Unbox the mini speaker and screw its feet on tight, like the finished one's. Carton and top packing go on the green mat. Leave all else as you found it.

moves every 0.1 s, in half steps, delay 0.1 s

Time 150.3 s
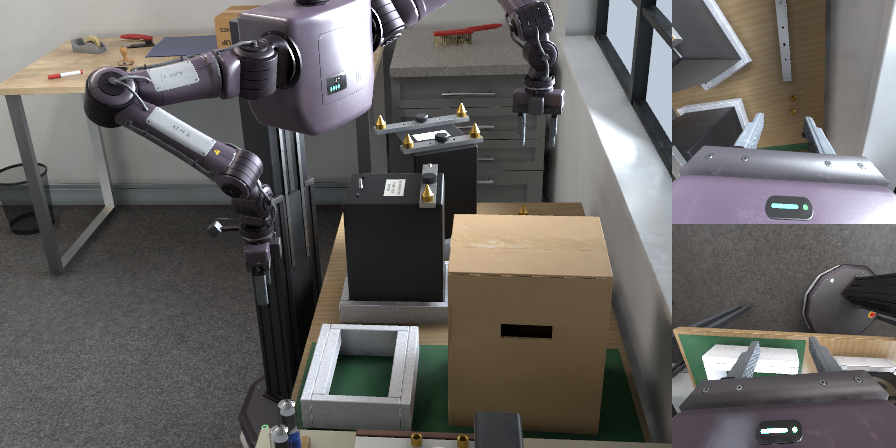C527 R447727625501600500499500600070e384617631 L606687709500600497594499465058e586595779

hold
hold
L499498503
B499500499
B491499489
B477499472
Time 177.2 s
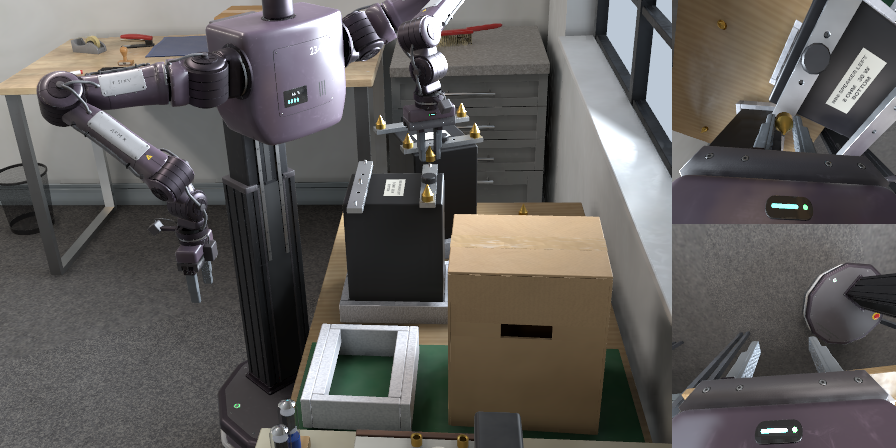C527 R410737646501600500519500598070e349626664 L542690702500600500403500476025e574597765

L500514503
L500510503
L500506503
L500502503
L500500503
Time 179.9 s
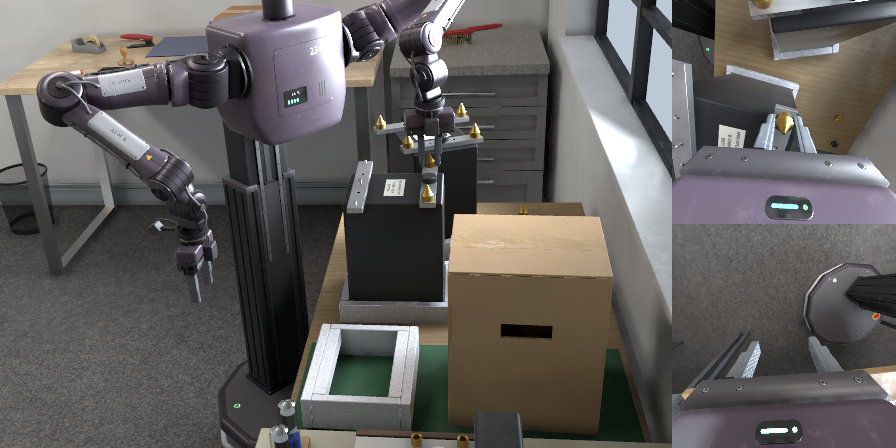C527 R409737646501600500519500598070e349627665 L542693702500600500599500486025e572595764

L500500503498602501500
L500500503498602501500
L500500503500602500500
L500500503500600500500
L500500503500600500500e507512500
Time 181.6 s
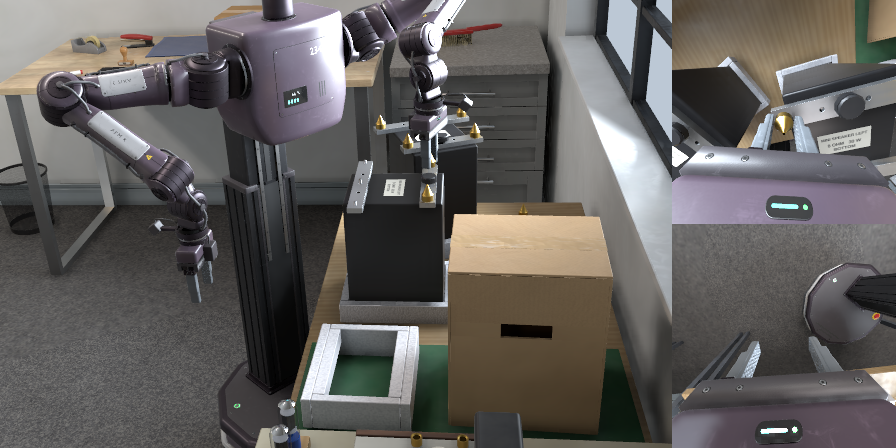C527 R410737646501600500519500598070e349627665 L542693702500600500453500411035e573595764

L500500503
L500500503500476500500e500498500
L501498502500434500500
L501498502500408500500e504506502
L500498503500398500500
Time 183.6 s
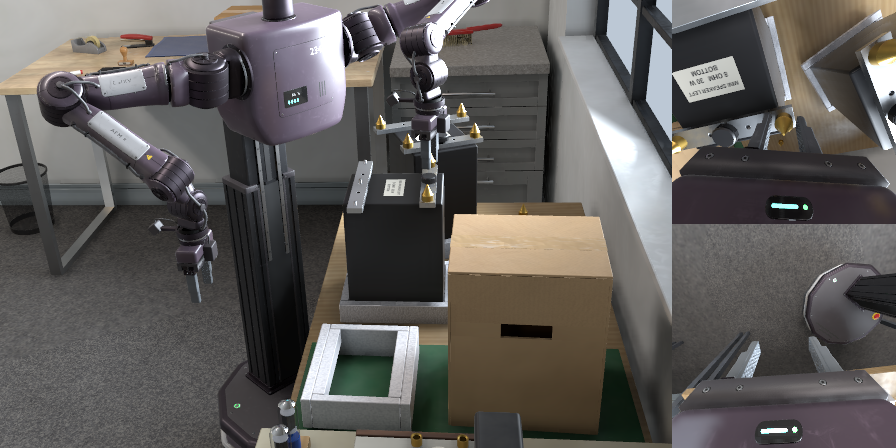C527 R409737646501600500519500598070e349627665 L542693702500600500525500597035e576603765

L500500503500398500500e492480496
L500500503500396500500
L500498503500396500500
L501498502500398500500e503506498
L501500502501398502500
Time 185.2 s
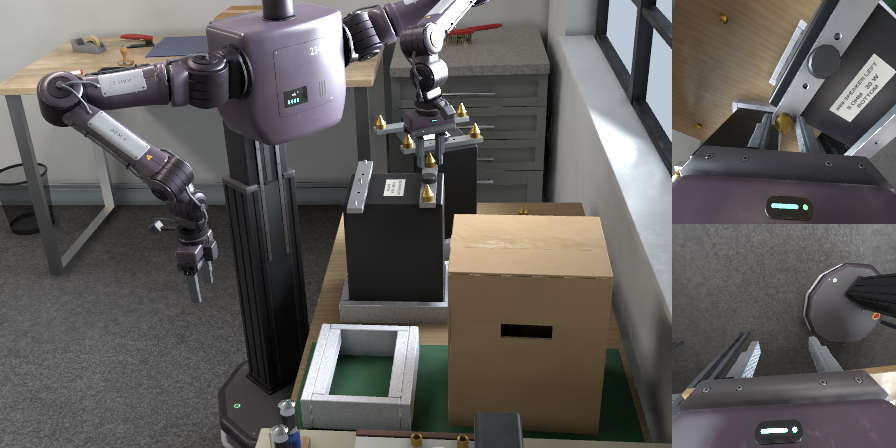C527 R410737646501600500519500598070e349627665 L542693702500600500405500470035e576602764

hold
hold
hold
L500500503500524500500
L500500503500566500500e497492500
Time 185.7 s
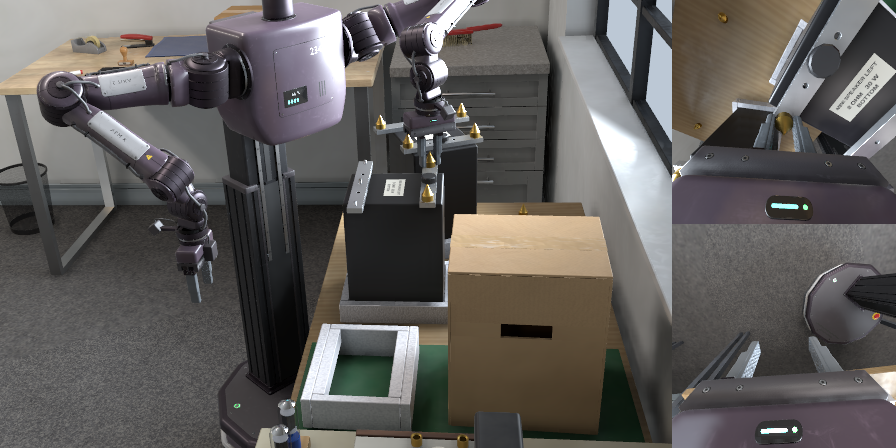C527 R409737646501600500519500598070e349627665 L542693702500600500404500472025e576602764

L500500503500594500500
L500500503500602500500e496490498
L500500503498604501500
L500500503498604501500e496488501
L500500503500604500500
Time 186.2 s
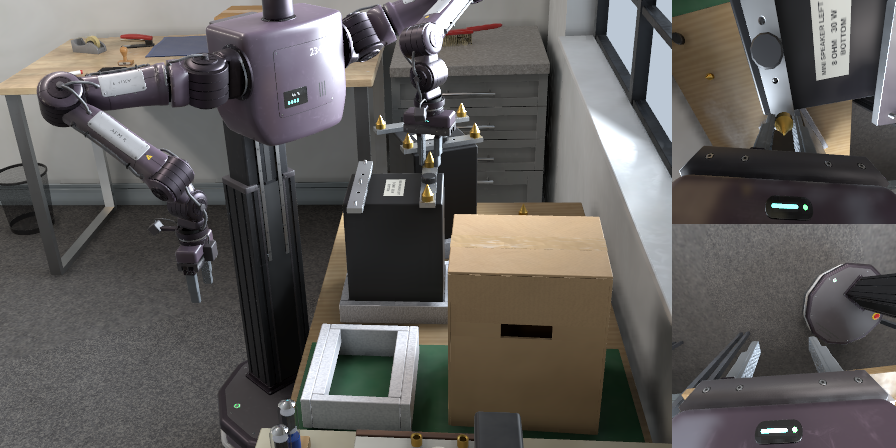C527 R410737646501600500519500598070e349627665 L542693702500600500418500557025e575599764

L500500503500602500500
L500500503500602500500
L500500503500604500500e496490498
L500500503500604500500
L500500503500604500500e496488498
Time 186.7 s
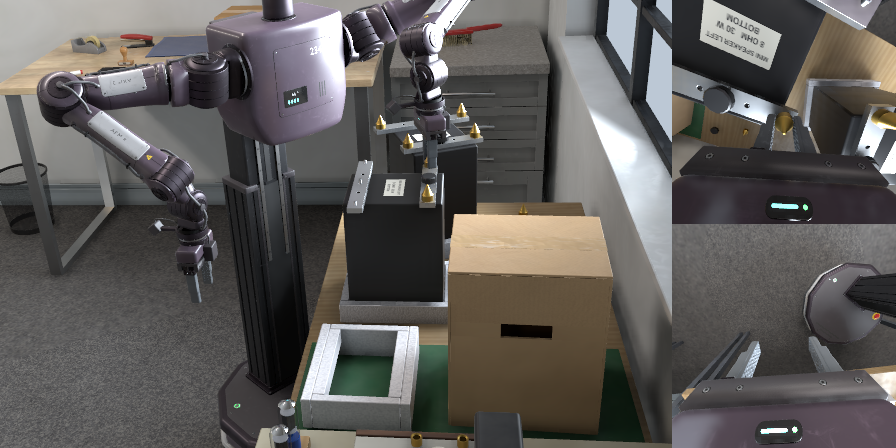C527 R409737646501600500519500598070e349627665 L542693702500600500503500600025e574597764

L500500503498604501500
L500500503498604501500
L500500503500602500500e495488496
L500500503500602500500
L500500503498604501500e501504502
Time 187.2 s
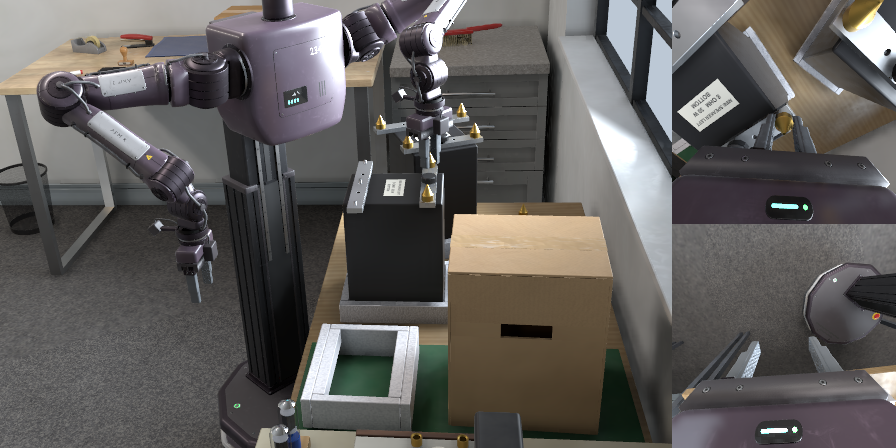C527 R409737646501600500519500598070e349627665 L542693702500600501584500554025e572594763

L500500503498604501500
L500500503498602501500
L500500503498602501500
L500500503500604500500
L500500503500604500500
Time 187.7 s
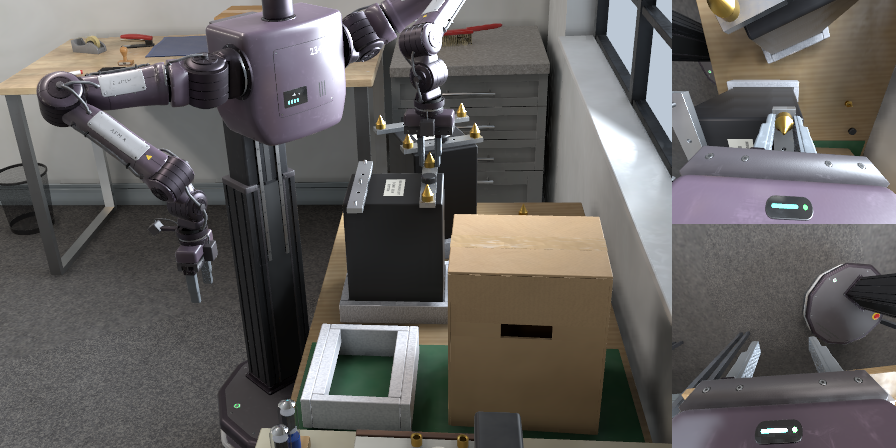C527 R409737646501600500519500598070e349627665 L542693702500600500591500459025e572595763

L500500503498602501500e507512502
L500500503498604501500
L500500503500604500500
L500500503500602500500
L500500503500604500500e493488498
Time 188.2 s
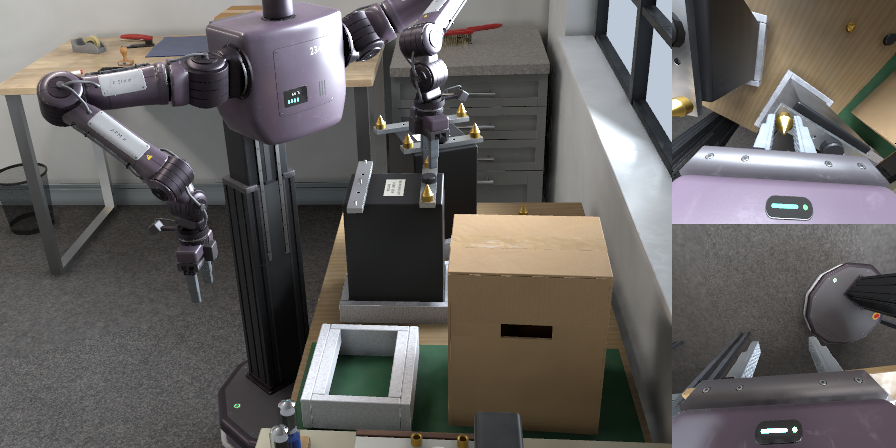C527 R410737646501600500519500598070e349626664 L542693702500600500517500401025e573595764

L500500503500604500500
L500500503500580500500
L500500503500538500500
hold
hold
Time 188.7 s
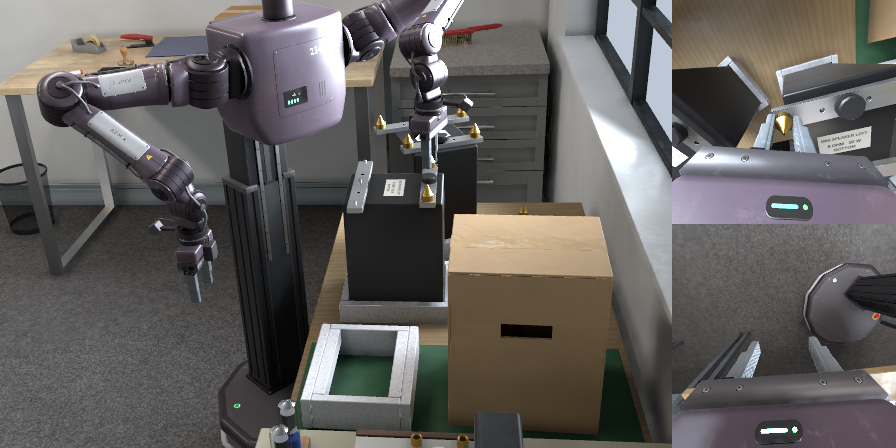C527 R409737646501600500519500598070e349627665 L542693702500600500453500412025e572594763

hold
hold
L501500502
hold
hold
L501500502500500500510
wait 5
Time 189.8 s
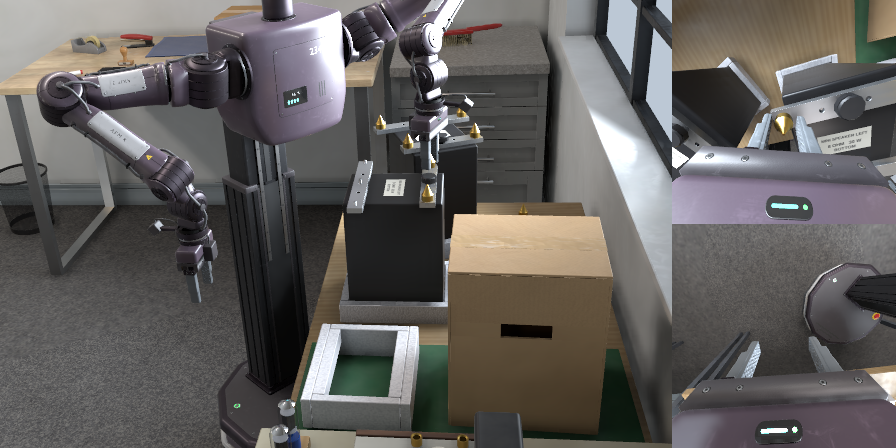C527 R410737646501600500519500598070e349627665 L543693702500600500453500412035e572594763

L499500506500476500500
L499500506500434500500e503506500
L500500503500408500500
L500498500499400498500
L501498502499396498500e504508502
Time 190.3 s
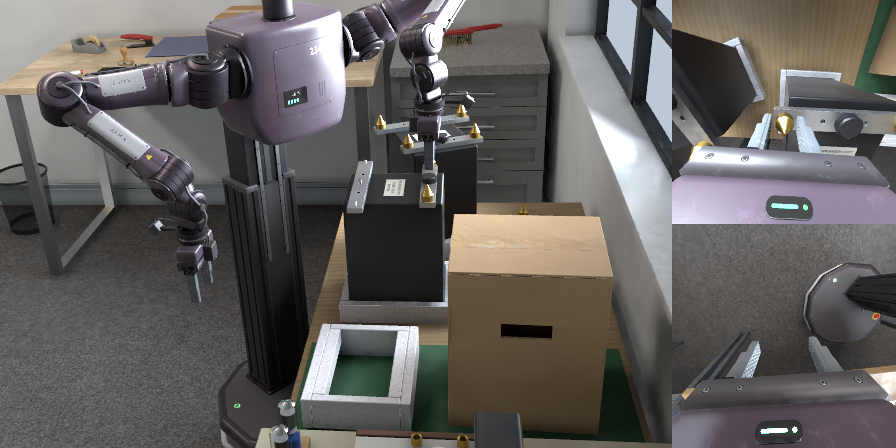C527 R409737646501600500519500598070e349627665 L542693702500600500502500400035e573596763

L500500503500396500500
L500500503500398500500
L500500503500398500500e506506501
L500498503498396501500
L500498503500396500500
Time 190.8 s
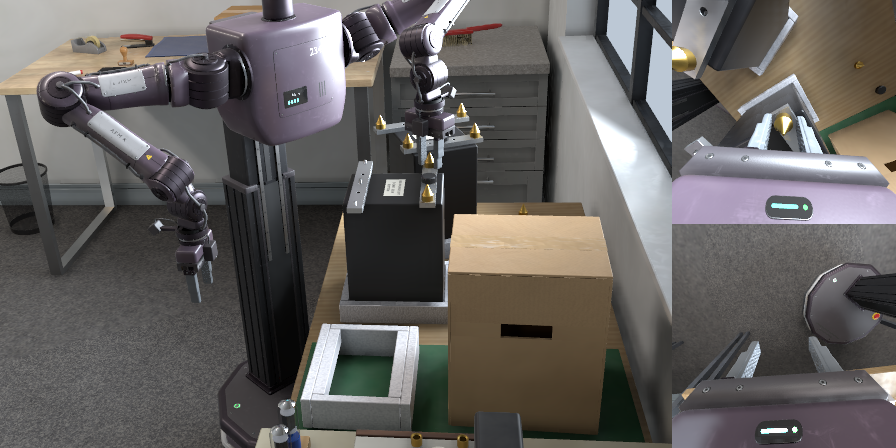C527 R410737646501600500519500598070e349627665 L543693702500600500585500447035e574598764

L500500503500398500500e503506498
L500500503500398500500
L500500503500396500500
L500500503500396500500e502506499
L500498503500398500500
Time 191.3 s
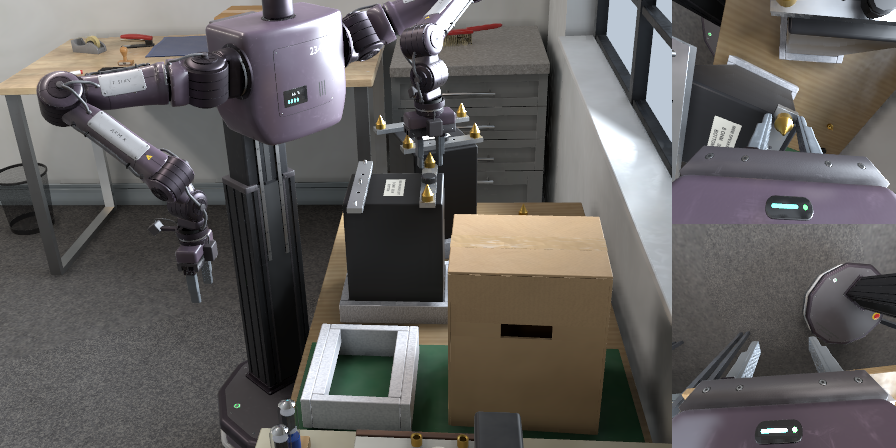C527 R410737646501600500519500598070e349627664 L542693702500600500591500541035e575600764

L500498503500398500500
L500500503500396500500
L500500503500396500500e502504499
L500500503500398500500
L500498503500398500500
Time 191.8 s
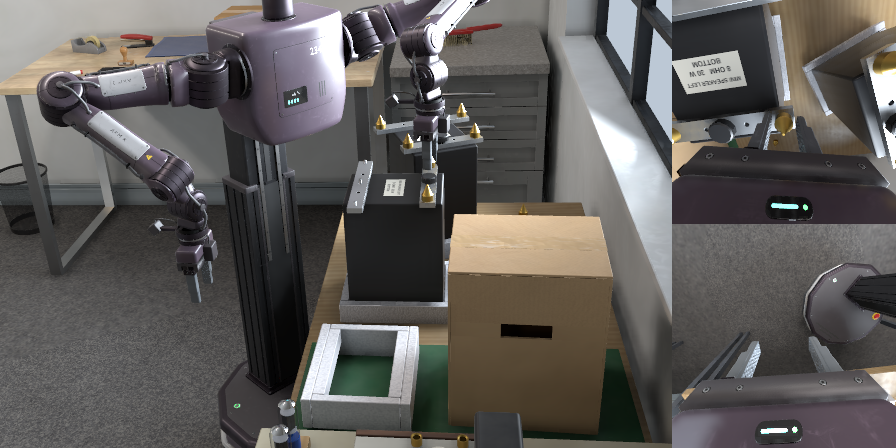C527 R410737646501600500519500598070e349627665 L543693702500600500517500599035e576602764

L500498503500396500500e503506498
L500500503500396500500e495486496
L500500503501398502500
L500498503501398502500e499498498
L500500503500420500500
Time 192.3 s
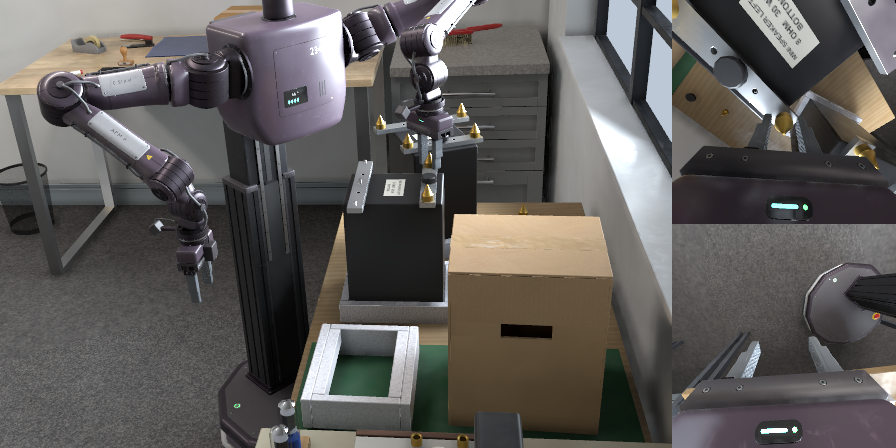C527 R409737646501600500519500598070e349627665 L542693702500600500427500569035e576602764

L500500503500462500500
hold
hold
L500500503500500500482
hold
hold
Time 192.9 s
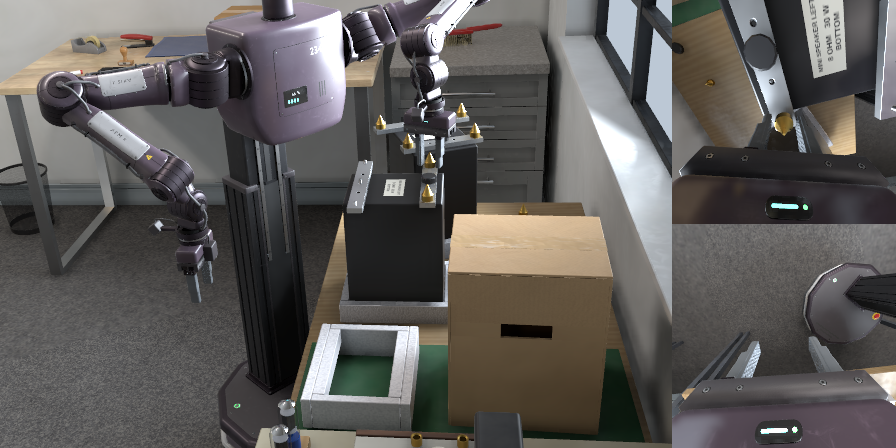C527 R410737646501600500519500598070e349627664 L542693702500600500412500547035e576602764

hold
hold
hold
L500498503499524498500
L500498503499566498500
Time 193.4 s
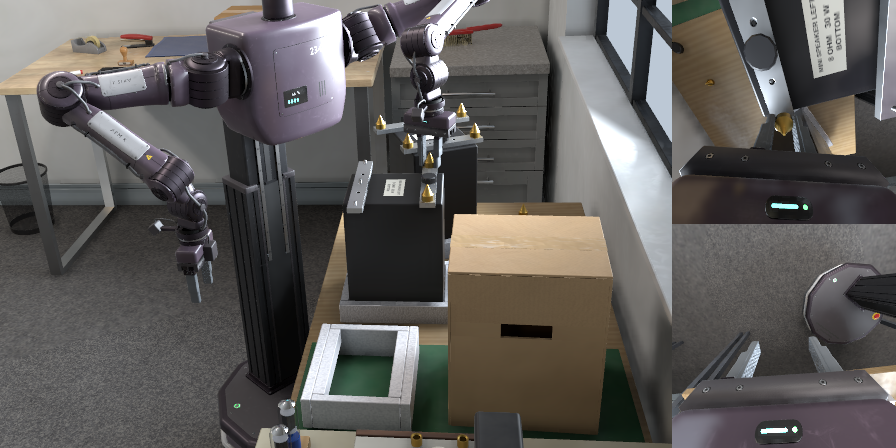C527 R410737646501600500519500598070e349627664 L542693702500600500415500553025e576602764

L500498503500594500500e496490498
L500498503500602500500
L500498503499602498500e496490498
L500498503500604500500
L500498503500604500500e497490500
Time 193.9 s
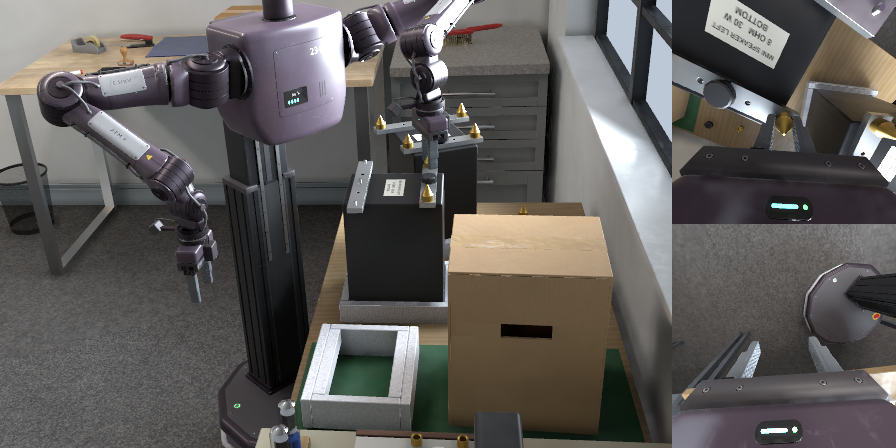C527 R410737646501600500519500598070e349627665 L542693702500600501493499600025e575600764

L500498503498604501500
L500498503498602501500e494488499
L500498503498602501500
L500498503499604498500
L500498503497604500500e495492504
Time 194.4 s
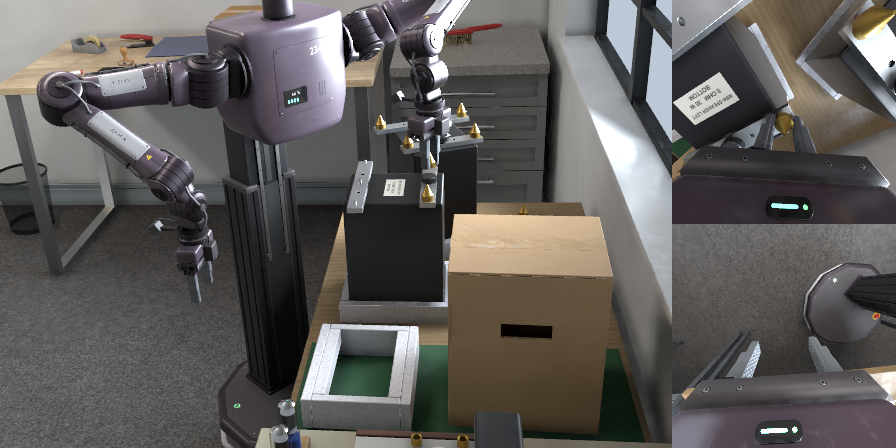C527 R410737646501600500519500598070e349626664 L542693702500600500579499561025e574597763

L500498503498602501500
L500498503500602500500
L501498504500604500500e494488499
L501498504500604500500
L501498504500602500500e502504499
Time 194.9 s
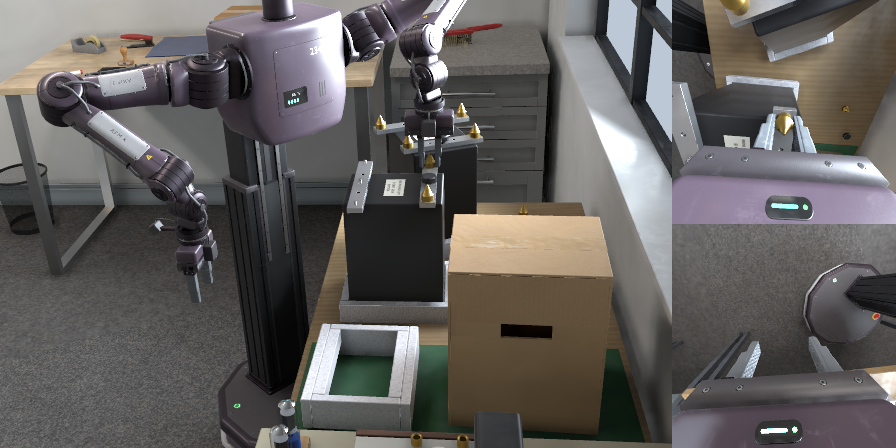C527 R409737646501600500519500598070e349627665 L542693702500600500595500468025e572595764

L501498504500602500500
L501498504500604500500
L501498504500604500500
L502498503500604500500
L502498503500604500500
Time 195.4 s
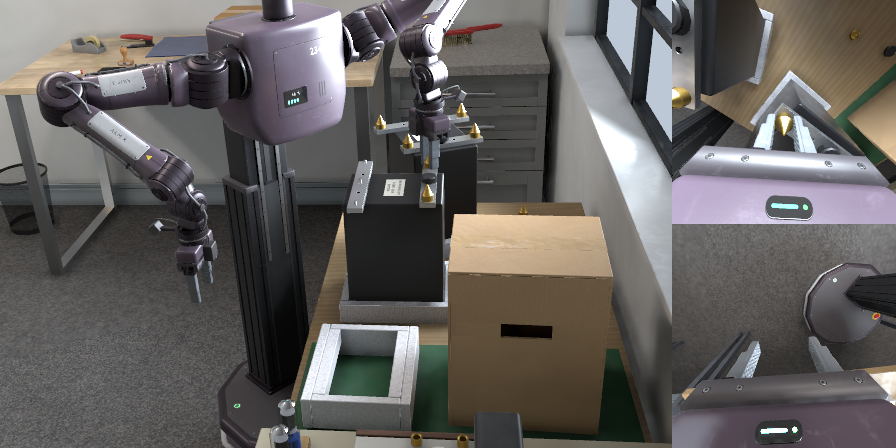C527 R409737646501600500519500598070e349627665 L542693702500600500526500403025e573595764

L501498502500602500500e493486498
L501498502500602500500
L501498502500580500500
L501498502500538500500
hold
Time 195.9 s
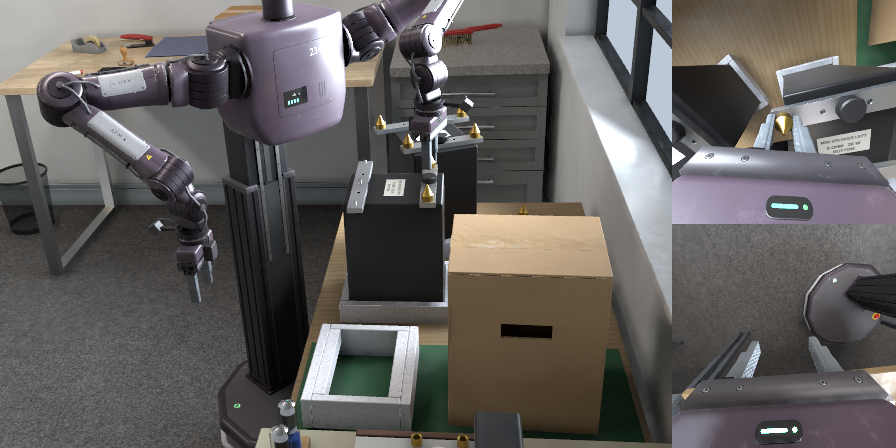C527 R409737646501600500519500598070e349627665 L542693702500600500453500412025e571593763

hold
L501498502500500500510
hold
hold
hold
L499500506500492500500
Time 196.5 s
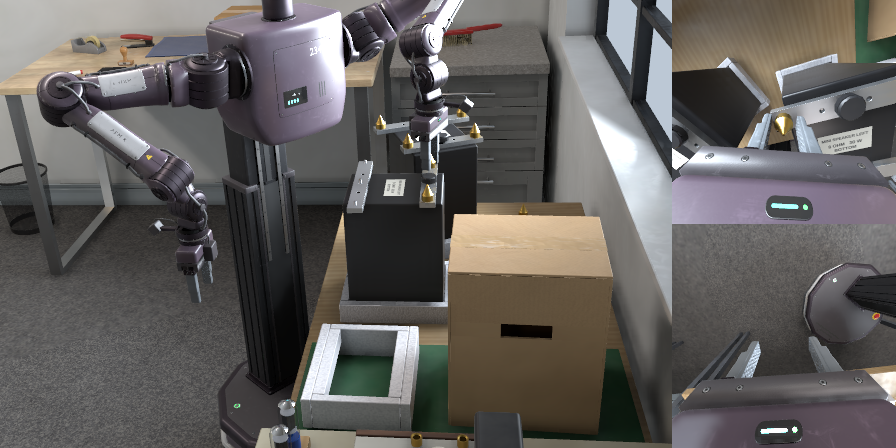C527 R410737646501600500519500598070e349627665 L543693702500600500453500412035e571593763

L499500506500456500500
L500500503500418500500e503504498
L500500503500400500500
L500500503500398500500
L500500503500398500500
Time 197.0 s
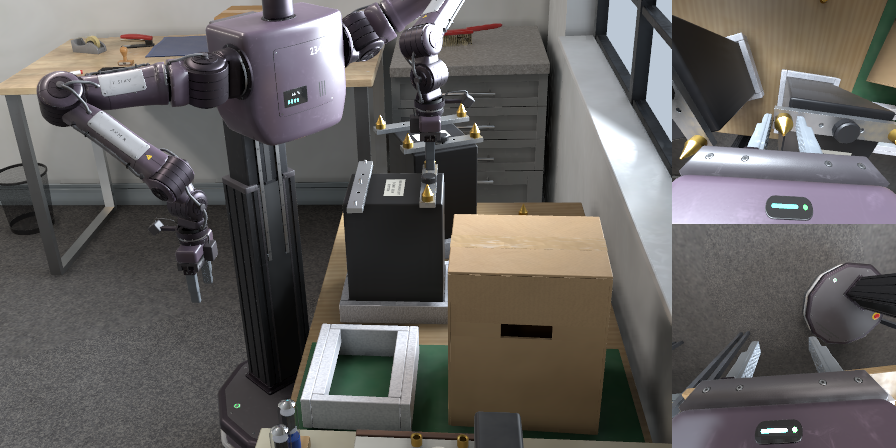C527 R410737646501600500519500598070e349627664 L542693702500600500512501401035e573595764

L500498503500396500500e503506500
L500498503500396500500
L500498503500398500500
L500500503500398500500e504508499
L500500503500396500500
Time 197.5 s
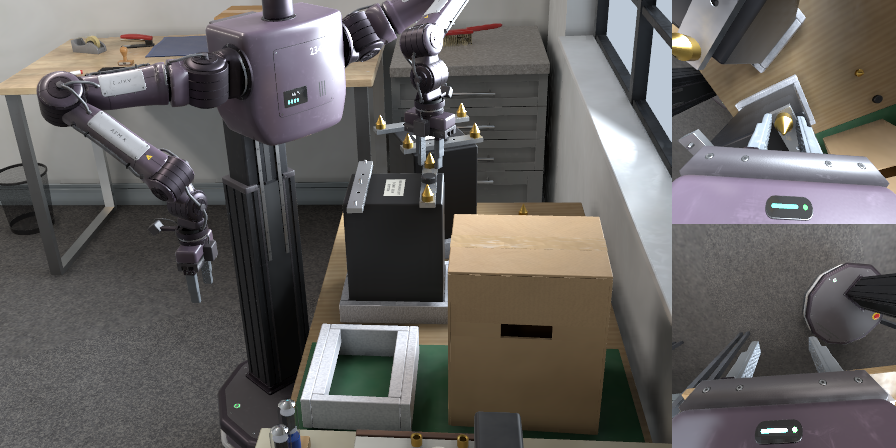C527 R409737646501600500519500598070e349627665 L542693702500600500589500455035e574598764

L500500503500396500500
L500500503500398500500e502508499
L500498503500398500500
L500498503500398500500
L500500503502398499500e505506496
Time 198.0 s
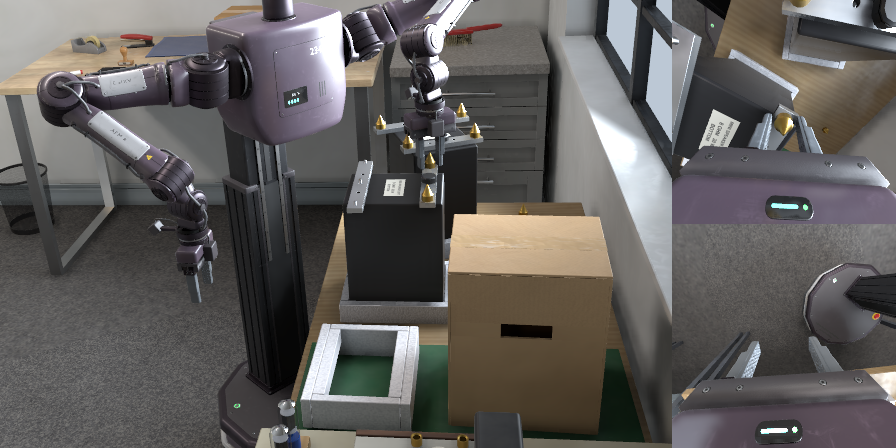C527 R409737646501600500519500598070e349627665 L542693702499600500587501549035e575601765

L501500502502396499500
L501500502500396500500
L500500503500396500500e503506500
L498498504500398500500
L498498504500398500500
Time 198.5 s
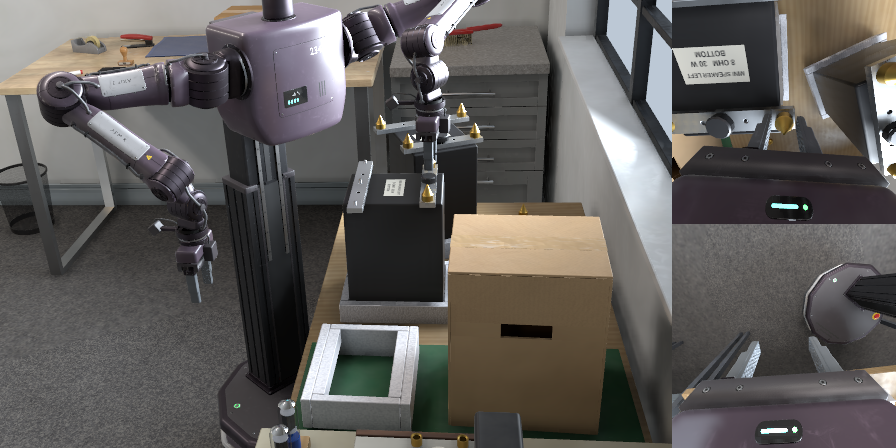C527 R410737646501600500519500598070e349627665 L543693702500600500507500600035e576602764

L500500503500396500500e502506499
L501500502500398500500
L500498503500398500500e495488496
L500498503500404500500
L500498503500440500500e496490498
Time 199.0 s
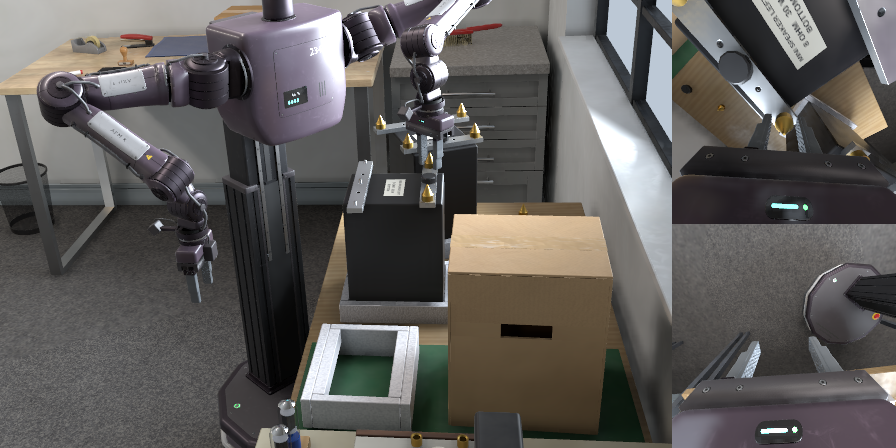C527 R410737646501600500519500598070e349627665 L543693702500600500422500562035e576602764

hold
L500500503500498500500
L500500503500500500465
hold
hold
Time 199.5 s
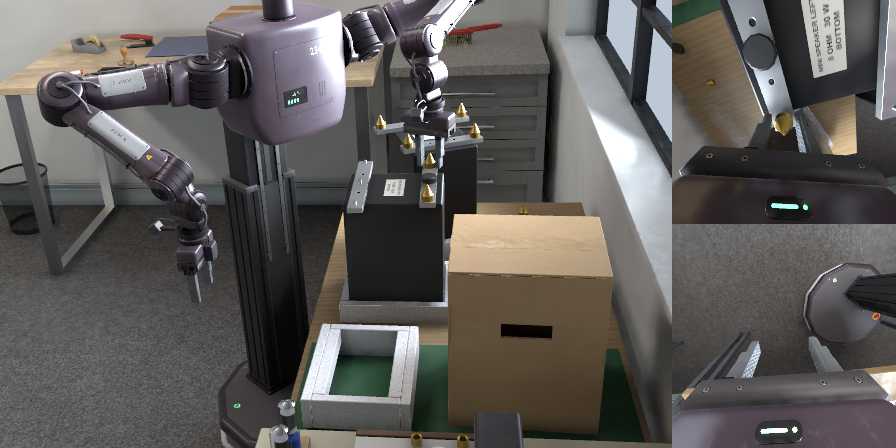C527 R410737646501600500519500598070e349627665 L542693702500600500412500547034e575601764

hold
hold
hold
L500498503500508500500
L500498503500544500500
L500498503500584500500
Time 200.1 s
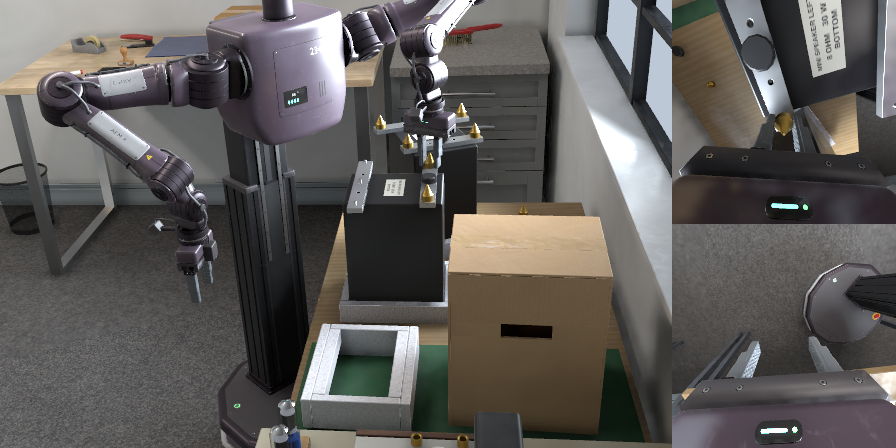C527 R410737646501600500519500598070e349627665 L542693702500600500420500560025e575601764

L500500503500600500500e498492497
L500500503500604500500
L500498503500604500500
L500498503498604501500e494490499
L500498503498604501500
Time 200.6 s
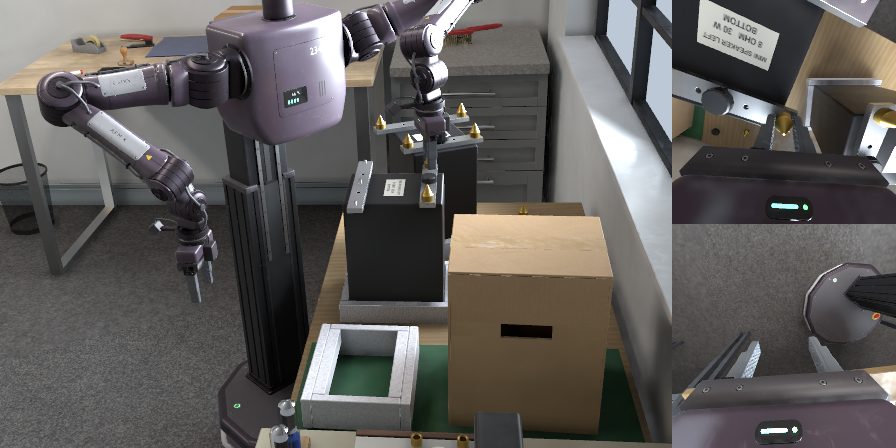C527 R410737646501600500519500598070e349627665 L542693702500600500504500600025e575599764

L500498503500606500500
L500498503499604498500e494490499
L500500503498604501500
L500498503500604500500e496490498
L500500503500604500500
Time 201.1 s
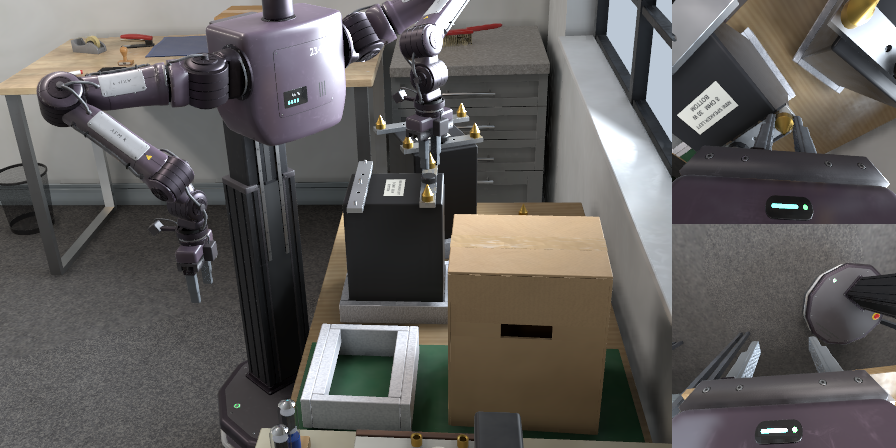C527 R409737646501600500519500598070e349627665 L542694702500600500586500551025e573597763

L500500503498604501500e494488499
L500500503498604501500
L500498503500606500500e506510501
L501498504500604500500
L501498504498604501500
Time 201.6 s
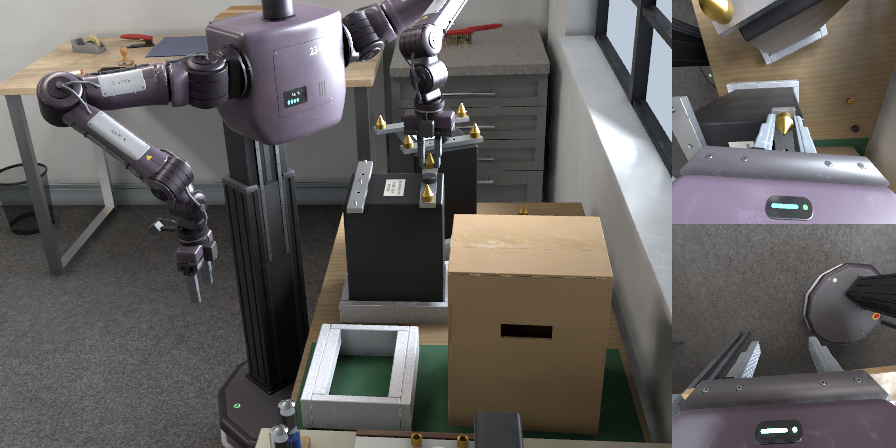C527 R409737646501600500519500598070e349627665 L542694702500600500590500456025e573597764

L500498503498606501500e494490499
L501500504500606500500
L500500503500608500500e499500496
L500500503500608500500
L500500503500600500500
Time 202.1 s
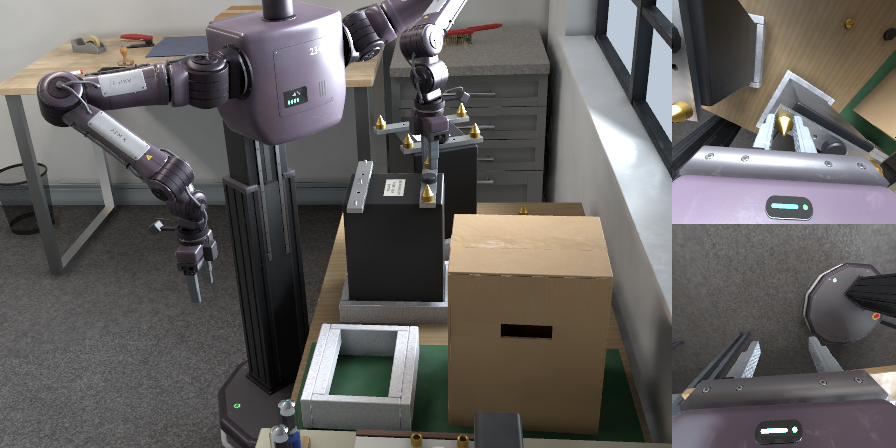C527 R409737646501600500519500598070e349627665 L542694702500600500513500401026e573596764

L500500503500564500500
L500500503500524500500
hold
hold
L500500503500502500513
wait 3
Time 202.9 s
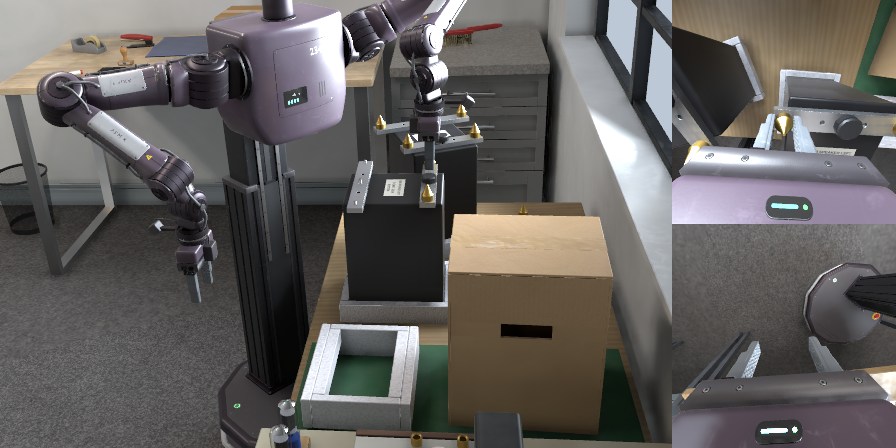C527 R409737646501600500519500598070e349627665 L542694702500600500485500401025e573595764

hold
hold
L501488502500498500500
L502470503500494500500
L502466503499488498500
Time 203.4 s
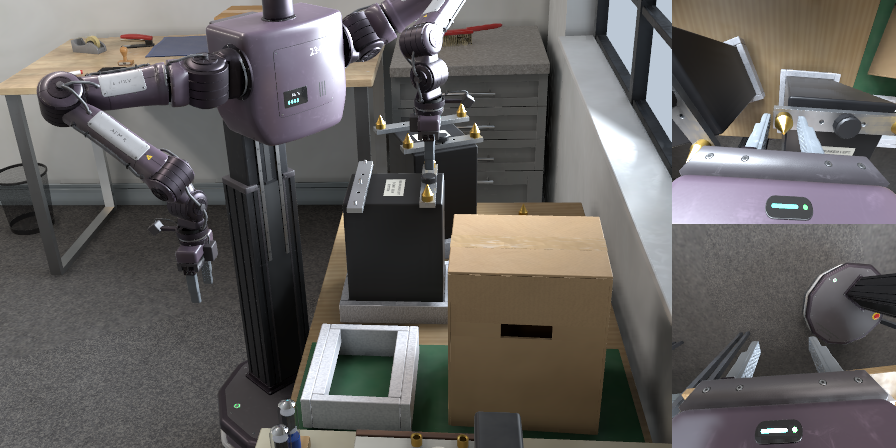C527 R410737646501600500519500598070e349627665 L543691702500600500487500401038e572594765

L502474503499480498500
L506482501500472500520
L509486498498470501500
L512488499498472501500
L517486500500472500500
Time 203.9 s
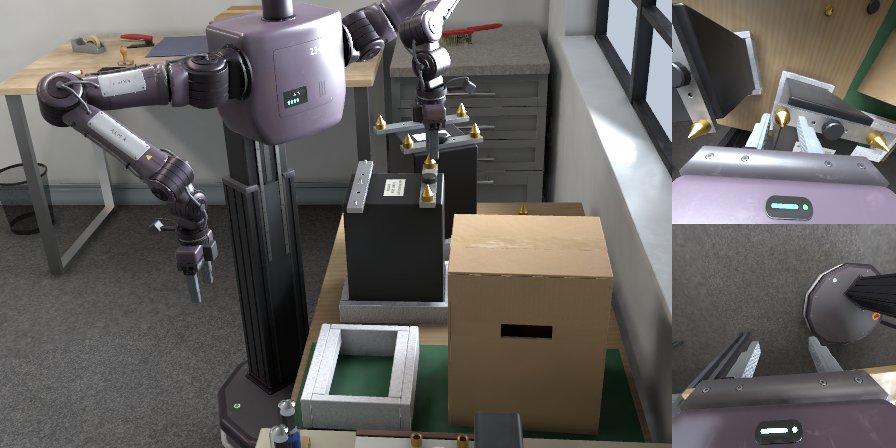C527 R410737646501600500519500598070e349627665 L545686702500600499511499401041e572594768

L524486499498472501500
L535486496497472502500
L544488499496472501500
L550490500496472501500
L556494498494470502500
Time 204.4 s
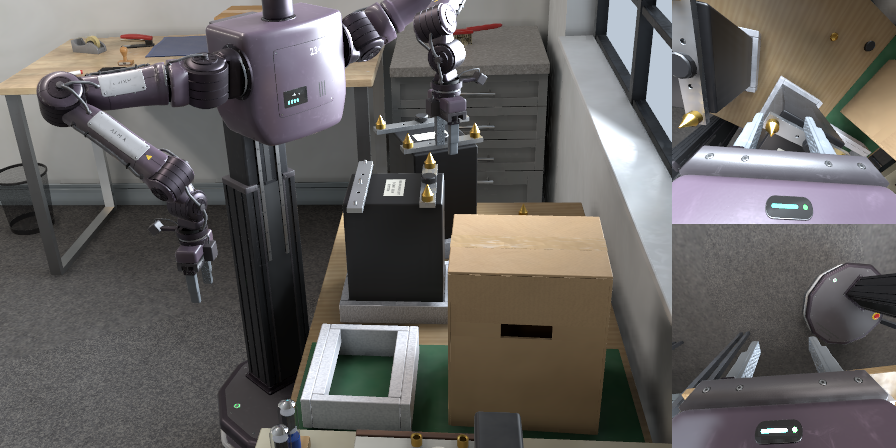C527 R410737646501600500519500598070e349627665 L555682700499600497537497407058e573597773

L563500500491466502500
L564506502491464502500
L562510503494466502500
L555516503496468501500
L545520504497472500500
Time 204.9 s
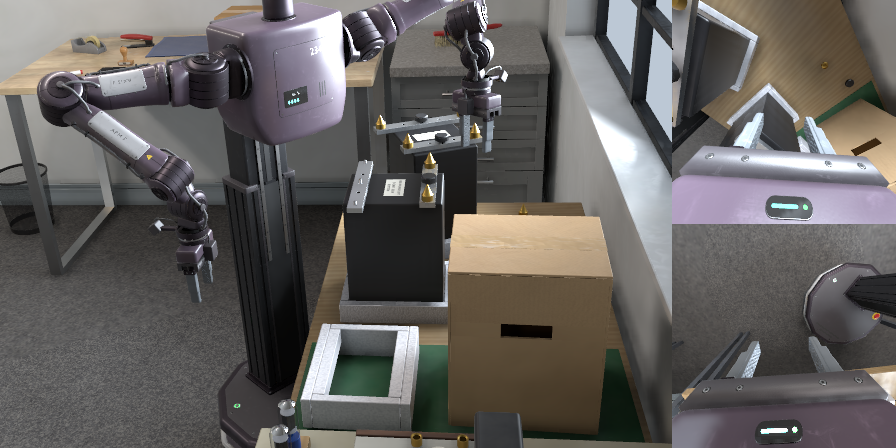C527 R410737646501600500519500598070e349627665 L572685700499599490565493424058e574603780

L534520505498478501500e501506502
L524518505500486500500
L512514503500492500500
L504510502500496500500
L501506502
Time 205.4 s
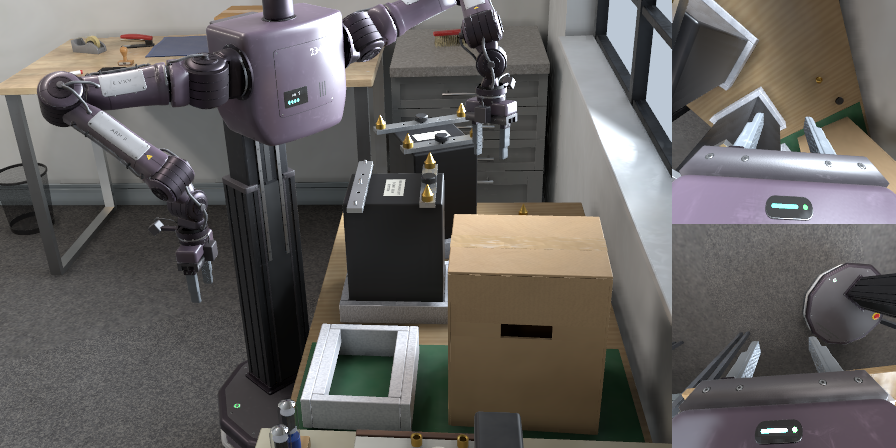C527 R410737646501600500519500598070e349627665 L578689701499599490574494433058e575605780

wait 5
L498498501
hold
hold
hold
R498494501e500498497 L500494503e500494497
R498482501e500484497 L500480503e500480497
